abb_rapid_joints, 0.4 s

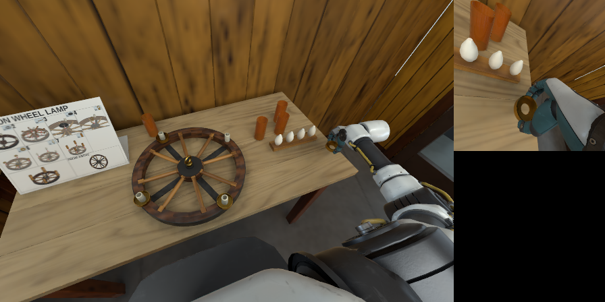R joints 4 56 69 50 -45 11, 411 -666 864, 0 0 -100, 90 -44 0, 53, tips 15 12 124, 24 80 125, 6 81 125, -10 40 61, -21 40 55. Torso joints 407. Base. Camera 67 -33 1503, 58 -21 -78, -34 -94 0
MoveAbsJ [3.8,56.1,68.6,50.0,-44.9,11.2], vmax, fine, tool0;
g_MoveTo 53.3;
Set_thumb [15.2,12.0,124.2];
Set_index [23.6,80.1,125.1];
Set_middle [5.7,80.6,125.2];
Set_ring [-9.9,40.2,60.8];
Set_little [-21.1,39.7,54.8];
Set_torso [406.6];
Set_base [0.0,0.0,0.0];

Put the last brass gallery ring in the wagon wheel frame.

MoveAbsJ [-8.8,66.4,90.2,45.8,-48.7,35.1], vmax, fine, tool0;
g_MoveTo 38.7;
Set_thumb [16.2,27.2,122.6];
Set_index [22.8,72.6,124.3];
Set_middle [6.1,73.3,124.0];
Set_ring [-9.8,41.1,56.6];
Set_little [-21.1,40.2,52.4];
Set_base [-0.1,0.0,0.0];
